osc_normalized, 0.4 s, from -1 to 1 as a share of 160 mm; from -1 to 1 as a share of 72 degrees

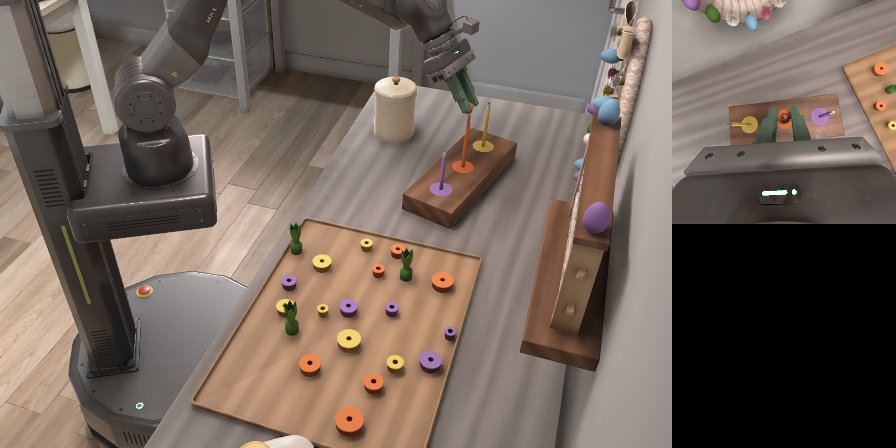R 711 -112 206, 38 -43 -82, -75 -67 0, 19. Base. Camera 229 -1293 934, 13 76 -64, 98 -18 -1

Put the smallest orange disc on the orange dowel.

[0.034, 0.015, -0.010, 0.000, 0.000, 0.000, 1.00, 0.000, 0.000, 0.000]
